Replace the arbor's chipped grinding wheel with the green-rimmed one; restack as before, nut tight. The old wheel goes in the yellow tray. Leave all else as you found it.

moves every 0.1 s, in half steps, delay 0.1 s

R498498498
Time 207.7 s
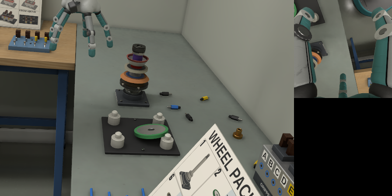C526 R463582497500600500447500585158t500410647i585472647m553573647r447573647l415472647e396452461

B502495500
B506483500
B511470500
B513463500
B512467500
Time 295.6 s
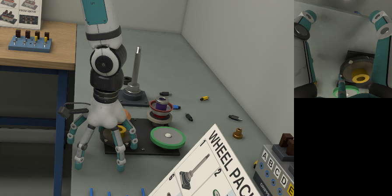C526 R491632441502600505554495584156t500414647i581474647m554567646r446567646l419474647e451476438

hold
R498500498t500499500i501499500m453495501r546495501l498499500
R498502498t500495500i505498500m455498503r545498503l495498500
R496504498t500492498i507497498m458502502r542502502l493498498
R496504498t500491496i509497496m461506501r538506500l491497496
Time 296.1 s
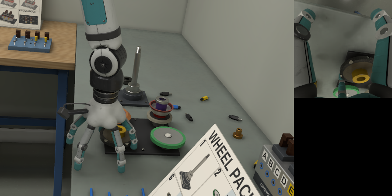C526 R490632441502600506554494584158t500411647i585472647m555568647r446568647l415472646e451476438

R496506498t500490494i510497494m465510499r534510498l490497494
R496508498t500489493i511497493m469514497r530515496l489497493
R498508500t500489492i511497492m474517494r525516494l489496492
R500506502t500489492i511496492m480519492r520519492l489496492
R502504502t500493494m483518492r517518492
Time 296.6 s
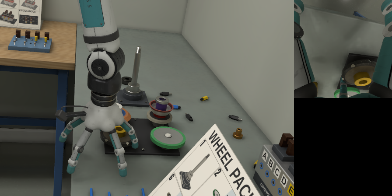C526 R489634440502600506554494584158t500393635i601467636m554583640r445582640l399467636e452477437

R504502504m484517493r516517493
R506502506m487512494r513513494
R506500506i501500499m489509496r511511495
Rm491506497r510508497
Rm494504499r506505498
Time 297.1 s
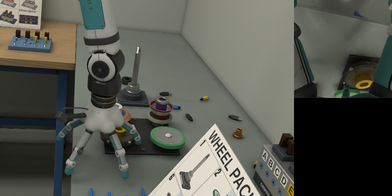C526 R490635440502600506554494584158t500389632i606465633m553596633r447596633l395466633e452477437

Rm496503499r505504498
Rm497502500r503503499
Rm498500500r501503499
Rm500499501r500502499
R498500500m501498501r499500500
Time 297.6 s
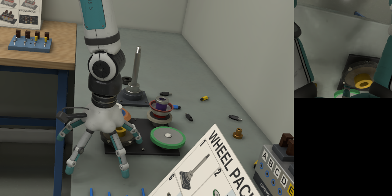C526 R490635441502600506554494584158t500389632i606465633m554598632r446598632l395466633e452477437

Rm502497501r498498501
Rm503497501r497498501
Rm504497501r495496501
Rm506497500r492494501
Rm506496500
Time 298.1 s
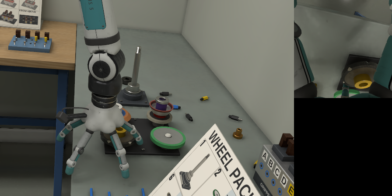C526 R490635440502600505554494584158t500389632i606465633m559594633r439593633l395466633e452477437

Rm506497500r495497500
Rm504498500
hold
R498490500
R498476500
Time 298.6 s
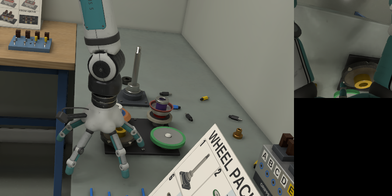C526 R490634440502600505554494584158t500389632i606465633m565590633r434591633l395466633e452477437

R502458504
R507442512
R513440521
R517452525
R519466527498500502500t500503503i497501502m498498501r501498501l503501502
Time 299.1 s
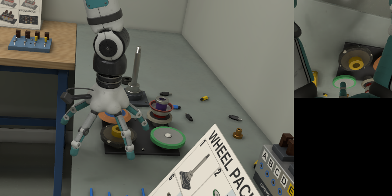C526 R493621445502600505554494584158t500389632i606465633m565590633r434591633l395466633e444469440

R518472529496500502500t500506506i494502505m496495504r504495504l506502505
R517474527496500502500t500509507i491503507m495493506r505492506l509503507
R517478525496500502500t500511507i490503507m494491507r506491507l510503507
R513482523t500511507i492503505m493491508r506492507l510503506
R513484521498500500500t500511507i492503505m493490507r506491507l510503506
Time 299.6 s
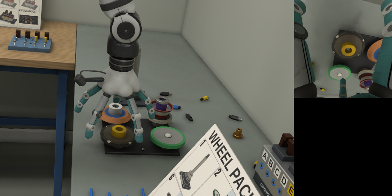C526 R498615452500600501554499584158t500402642i595469641m558581641r441581641l406469641e442467444

R511486519498500500500t500509504i491503505m493491505r507491506l510504505
R509490515t500508502i490503504m493490503r507491504l511504503
R507492510500500502500t500506501i489504503r507491502l510503502
R504494508i491503502m495493501r506492501l508503501
R502496504500500500500t500503500i491503501m495493500r505492500l508503500
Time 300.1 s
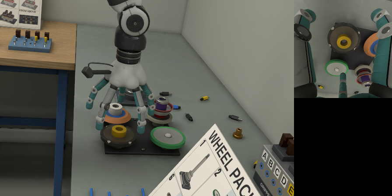C526 R500613456499600500554500584151t500414647i581474646m549567646r452567647l421474646e441467446

Rt500505500i491503500m494491500r506492500l509503500
Rt500507500i490503500m494491500r506492500l510503500
R498498500t500509500i490503500m494491500r506492500l510503500
Rt500509500i490503500m493491500r506491500l511503500
Rt500509500i490503500m493491500r507491500l511503500
